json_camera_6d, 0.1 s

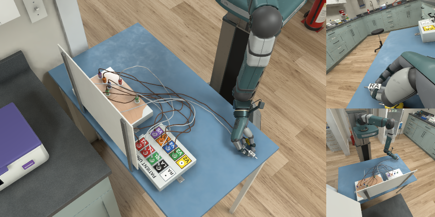R 341 169 1317, 54 84 12, -78 54 -30, 1, tips 16 36 123, 16 60 124, 6 44 68. Base. Camera 1199, 1 -55 -83
{"arm": {"position": [0.341, 0.169, 1.317], "rotation": [0.314, -0.066, -0.947, -0.784, 0.544, -0.298], "gripper": 0.001, "thumb": [0.016, 0.036, 0.123], "index": [0.016, 0.060, 0.124], "middle": [0.006, 0.044, 0.068]}, "base": [0.000, 0.000, 0.000]}

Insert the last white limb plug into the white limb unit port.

{"arm": {"position": [0.340, 0.161, 1.309], "rotation": [0.332, -0.055, -0.942, -0.780, 0.546, -0.307], "gripper": 0.000, "thumb": [0.016, 0.039, 0.122], "index": [0.016, 0.056, 0.123], "middle": [0.006, 0.044, 0.065]}, "base": [0.000, 0.000, 0.000]}
